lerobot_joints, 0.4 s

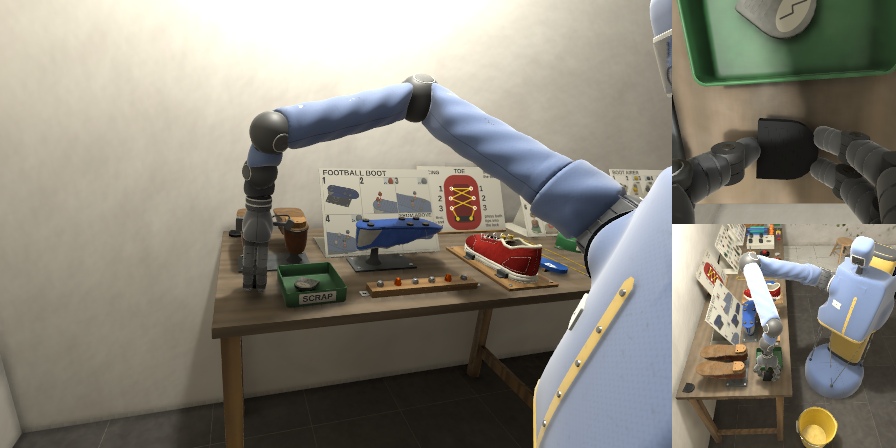R joints 119 23 -115 98 -71 21 35, 803 -67 845, 6 1 -100, -62 79 -3, 45, tips 0 -32 175, 15 35 178, -15 35 178. Torso joints 447. Base. Camera 273 539 1235, 44 -85 -30, -88 -47 5
{"j1.pos": 119.1, "j2.pos": 23.1, "j3.pos": -115.5, "j4.pos": 98.3, "j5.pos": -71.1, "j6.pos": 21.0, "j7.pos": 35.5, "grip.pos": 30, "thumb_x.pos": 0.0, "thumb_y.pos": -32.4, "thumb_z.pos": 175.3, "index_x.pos": 15.2, "index_y.pos": 35.3, "index_z.pos": 177.6, "middle_x.pos": -15.2, "middle_y.pos": 35.0, "middle_z.pos": 177.5, "t1.pos": 446.6, "forward.pos": 0.0, "left.pos": 0.0, "turn_left.pos": 0.0}

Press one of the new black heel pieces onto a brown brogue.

{"j1.pos": 127.3, "j2.pos": 29.5, "j3.pos": -112.5, "j4.pos": 108.3, "j5.pos": -68.7, "j6.pos": 10.3, "j7.pos": 39.6, "grip.pos": 20, "thumb_x.pos": 0.0, "thumb_y.pos": 6.3, "thumb_z.pos": 158.0, "index_x.pos": 15.2, "index_y.pos": 2.4, "index_z.pos": 166.8, "middle_x.pos": -15.2, "middle_y.pos": 3.0, "middle_z.pos": 166.8, "t1.pos": 446.9, "forward.pos": 0.1, "left.pos": 0.0, "turn_left.pos": 0.0}
